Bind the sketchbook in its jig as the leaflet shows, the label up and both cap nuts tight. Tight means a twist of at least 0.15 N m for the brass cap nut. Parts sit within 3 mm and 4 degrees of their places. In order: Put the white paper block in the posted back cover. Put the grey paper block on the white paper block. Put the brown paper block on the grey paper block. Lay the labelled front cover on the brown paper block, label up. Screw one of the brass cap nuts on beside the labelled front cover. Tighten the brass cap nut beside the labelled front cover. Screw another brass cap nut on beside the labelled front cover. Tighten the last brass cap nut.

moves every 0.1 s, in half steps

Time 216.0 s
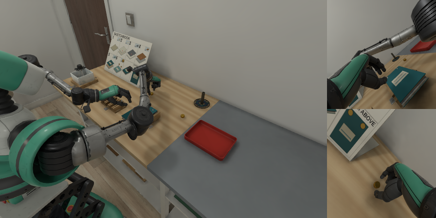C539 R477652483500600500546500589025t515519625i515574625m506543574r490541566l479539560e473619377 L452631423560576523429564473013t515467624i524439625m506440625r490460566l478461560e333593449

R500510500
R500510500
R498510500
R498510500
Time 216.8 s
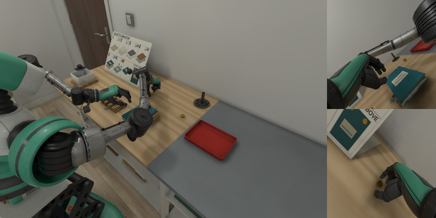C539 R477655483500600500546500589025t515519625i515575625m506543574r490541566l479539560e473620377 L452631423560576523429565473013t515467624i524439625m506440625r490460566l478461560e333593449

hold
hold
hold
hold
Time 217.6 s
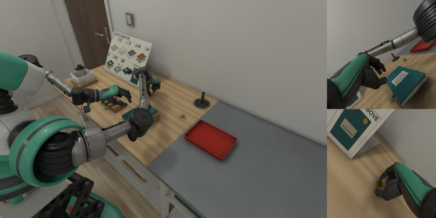C539 R477655483501600500546499589016t515525625i515570625m506543574r490541566l479539560e473620377 L452631423560576523429565473013t515467624i524439625m506440625r490460566l478461560e333593449

Rt500505500i500495500
Rt500505500i500495500
Rt500505500i500495500
Rt500505500i500495500
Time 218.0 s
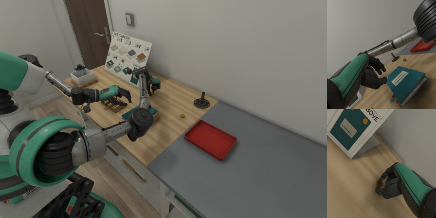C539 R477655483501600500546499589009t515530625i516565626m506543574r490541566l479539560e473620377 L452631423560576523429564473013t515467624i524439625m506440625r490460566l478461560e333593449

R500490500t500501499i500499499
R500478500t500506498i500494498m500500499r500500499l500500499
R498460500t501512496i501489496m500500497r500500497l501500497
R498444498t501515496i502486496
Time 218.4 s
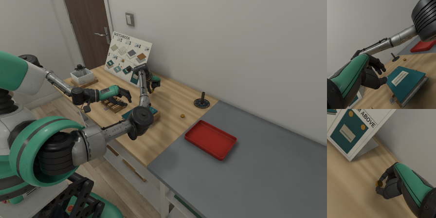C539 R477649483501600500546499589007t515531624i515564625m506543572r490541564l479539558e473619377 L452631423560576523429564473013t515467624i524439625m506440625r490460566l478461560e333593449

R499434494500498500500m500500497r500500497l501500497
R498434486502496500500m500500497r500500497l501500497
R494436467508492497500m500500497
R491444443513486495500m500500497r500500497l500500498
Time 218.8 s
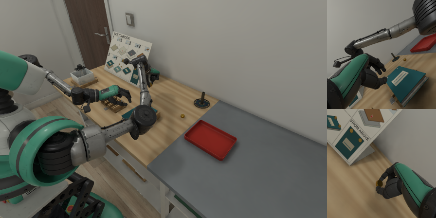C539 R476635478502600505542495591007t515532624i516564625m506544569r491540561l480539555e477615375 L452631423560576523429565473013t515467624i524439625m506440625r490460566l478461560e333593449

R489456420513480495500e558508420
R487466406511478495500m500500497r499500497l500501498
R486478400500476498500
R485490402490474503500m500500497r500501498l500501498 L500502500
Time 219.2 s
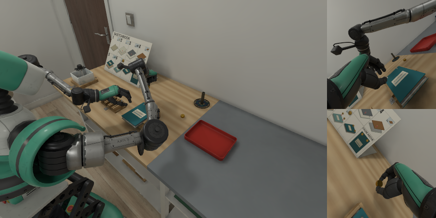C539 R473629458504599510526489596007t515532624i515564625m506544565r490540558l479540552e488617357 L452631423560576523429565473013t515467624i524439625m506440625r490460566l478461560e333593449

R486504412483476504500 L500510500
R489518420483482504500 L502522498
R491530437487488505500m500501499r499501499l500501499 L506534501
R493536453 L508542501
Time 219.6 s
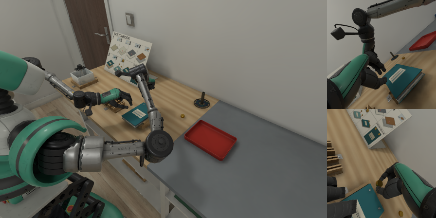C539 R471634443501600501515499599007t515532624i515564625m506544563r490542557l478541551e492618344 L453636423560576523429564473013t515467624i524439625m506440625r490460566l478461560e334596449

R496532469496498502500 L506536501500502500500e506522501
R498522482m500501499r500502499 L504526500e506512499
R499510492 L502514502
hold
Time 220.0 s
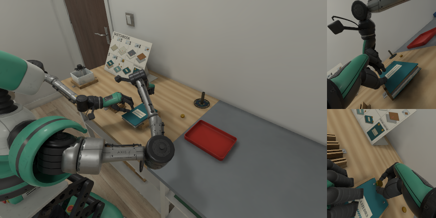C539 R470638439500600500515500599008t515532624i515564625m506545562r490543556l478541551e493619339 L454641423560576522428564474013t515467624i524439625m506440625r490460566l478461560e335600449

L500500500
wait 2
L500504500
L502510500
L502514502
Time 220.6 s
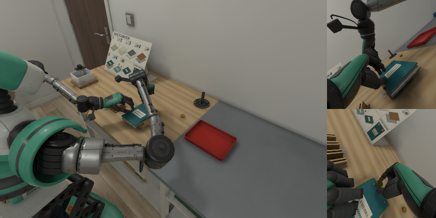C539 R470638439500600500515500599008t515532624i515564625m506545562r490543556l478541551e493619339 L454642423560576522428564473013t515467624i524439625m506440625r490460566l478461560e336601449

L502512502
L502510502
Lt500504501
hold
Lt500506501
hold
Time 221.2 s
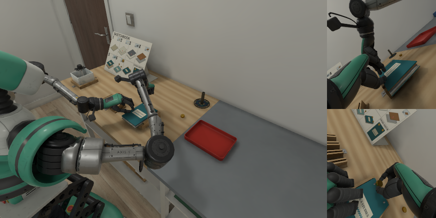C539 R470638439500600500515500599008t515532624i515564625m506545562r490543556l478541551e493619339 L454643423561576522428565474009t515464623i524439625m506440625r490460566l478461560e335602449

R500504502 L502510502t499507502
R500510504 L504514502t499508502
R500512504
R502512504 L504514504t500510502
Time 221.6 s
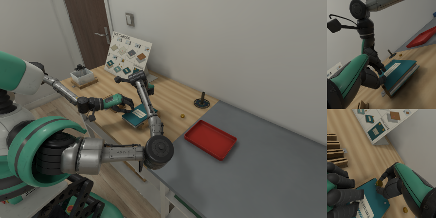C539 R470639440500600500515500599008t515532624i515564625m506545562r490543556l478541551e493619339 L454644423561576522429565474008t515463623i524439625m506440625r490460566l478461560e336602449

R503512506 L505516505t500511503
R504512504 L505516505t500513503
R502512502 L505516505
R502514500 Lt499515504
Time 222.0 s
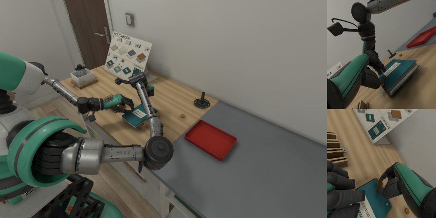C539 R470641440500600500515500599008t515532624i515564625m506545562r490543556l478541551e492620339 L454644423561576522429565474008t515462623i524439625m506440625r490460566l478461560e335603449

R504514500 L505518505t499516504
R504512500 Lt499518504
R504514502 Lt499519504
R504502502 Lt499520504
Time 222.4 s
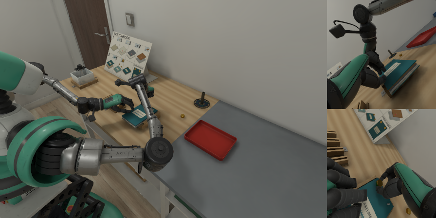C539 R469643440501600501515499599008t515532624i516564625m506545562r490543556l478541551e492621339 L454644423561576522429565474007t515462623i524439625m506440625r490460566l478461560e335603449

Lt499521504
Lt499522504
Lt499523503
Lt499524503
Lt499525503
R506502503 Lt499526503
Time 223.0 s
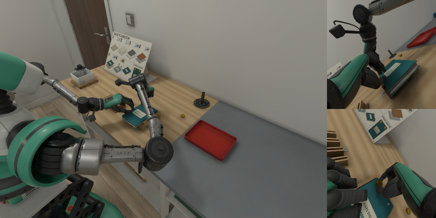C539 R469643440500600500515500599008t515532624i516564625m506545562r490543556l478541551e492621339 L454643423561576523429565474009t516463623i524439625m506440625r490460566l478461560e335603449

R505504505
R503504506 Lt499527504
R502504504
R500504502 Lt499528504
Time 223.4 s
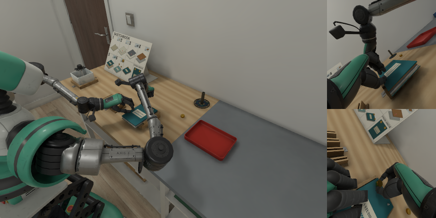C539 R469643440501600500515500599008t515531625i516563625m506545562r490543556l478541551e492621339 L454643423561576523429565474010t515464624i524439625m506440625r490460566l478461560e335603449

R500504498 Lt499528503
R502504496 L504522504
R504504496 L504520504t499529502
R506502499
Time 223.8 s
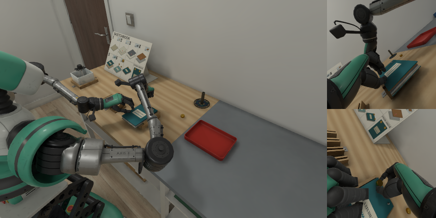C539 R469643440500600500515500599007t515533624i515564625m506545562r490543556l478541551e492621339 L454643424561576523429565474010t516464624i524439625m506440625r490460566l478461560e335603449

R508502501 L504520502
R508504503 Lt497529502
R507504505 Lt497528503
Lt497528503
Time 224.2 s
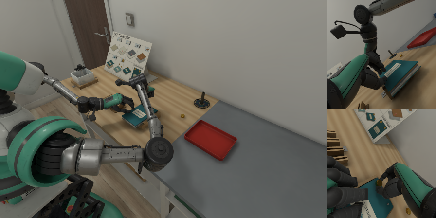C539 R470643440500600500514500599008t516532624i516563625m506545562r490543556l478541551e492621339 L454643423561576523429565474011t516466624i524439625m506440625r490460566l478461560e336603449

R505502507
R503502506
hold
hold
R504504504500532500500
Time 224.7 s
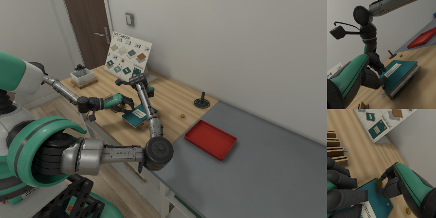C539 R470643440500600500515500599008t516531625i516563625m506545562r490543556l478541551e492621339 L454643423561576523429565474012t515466624i524439625m506440625r490460566l478461560e336603449

R504504504500562500500
R504502504500574500500
R504502504500576500500
R504504504500578498500
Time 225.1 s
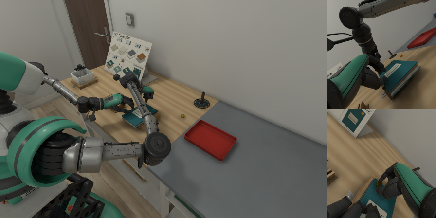C539 R469643440500600500559500580008t514530625i516562625m506545562r490543556l478541551e490623347 L454643423561576523429565474012t515466624i524439625m506440625r490460566l478461560e336603449

R504502504500572498500
R504502504500546498500t504516495i501490497e486498537
hold
R506502503500504500500
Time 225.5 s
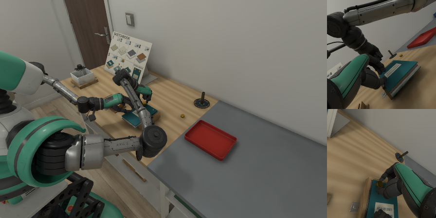C539 R469643440501600500583499556009t513530625i516562625m506545562r490543556l478541551e487623354 L454643423561576523429565474012t515466624i524439625m506440625r490460566l478461560e336602449

hold
Rt503512497i501493498
Rt500504499i500497499
Rt499500500i500501500
R504502502498500502500t500499500
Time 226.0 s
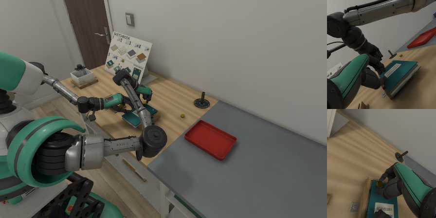C539 R470643440500600500583500555011t513528625i515562625m506545562r490543556l478541551e487623354 L454643423561576523429565474012t515466624i524439625m506440625r490460566l478461560e336602449

Rt500499500i500502500
R502502502500500500500t500498500i500503500
R502502502500494500500t500497499i500504500
R504502502500462500500i500502500 L502520502
